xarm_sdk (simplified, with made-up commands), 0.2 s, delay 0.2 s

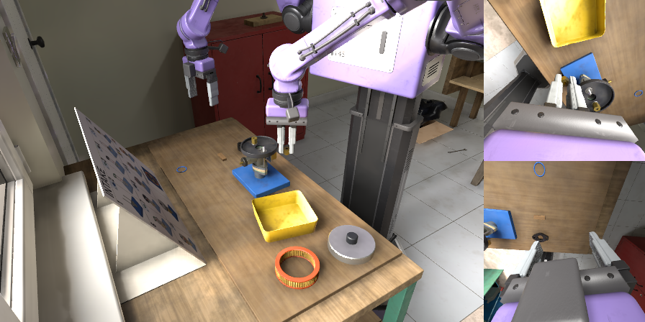R 415 -354 192, 0 0 -100, 0 -100 0, 94. L 432 -5 155, 0 0 -100, 58 -81 0, 14. Base. Camera 1010 465 606, -56 -62 -55, -71 70 -6
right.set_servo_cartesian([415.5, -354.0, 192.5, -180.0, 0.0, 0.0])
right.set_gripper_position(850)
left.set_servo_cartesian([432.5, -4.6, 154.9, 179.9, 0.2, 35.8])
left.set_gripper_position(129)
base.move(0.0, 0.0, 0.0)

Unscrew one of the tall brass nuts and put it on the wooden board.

right.set_servo_cartesian([415.4, -353.9, 192.5, -180.0, 0.0, 0.0])
left.set_servo_cartesian([418.9, 46.3, 117.1, 180.0, 0.1, -11.0])
left.set_gripper_position(2)
base.move(0.2, 0.0, 0.0)
